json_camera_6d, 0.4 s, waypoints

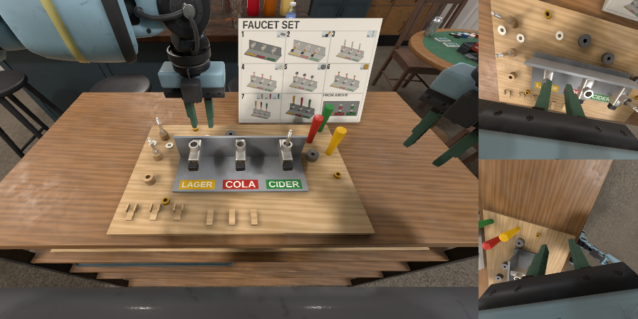R 324 -18 329, 0 63 78, 50 67 -54, 40. L -82 -86 426, 0 63 78, 100 0 0, 25. Base. Head 0 51. Camera 438, 0 -63 -78
{"right": {"position": [0.324, -0.018, 0.329], "rotation": [0.864, -0.394, 0.313, 0.504, 0.673, -0.542], "gripper": 0.040}, "left": {"position": [-0.082, -0.086, 0.426], "rotation": [-0.004, -0.777, 0.630, 1.000, -0.003, 0.002], "gripper": 0.025}, "base": [0.000, 0.000, 0.000], "head": [-0.001, 0.891]}

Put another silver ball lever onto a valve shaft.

{"right": {"position": [0.324, -0.019, 0.329], "rotation": [0.864, -0.395, 0.313, 0.504, 0.672, -0.542], "gripper": 0.040}, "left": {"position": [-0.232, -0.075, 0.467], "rotation": [-0.004, -0.776, 0.631, 1.000, -0.001, 0.005], "gripper": 0.025}, "base": [0.000, 0.000, 0.000], "head": [-0.001, 0.891]}
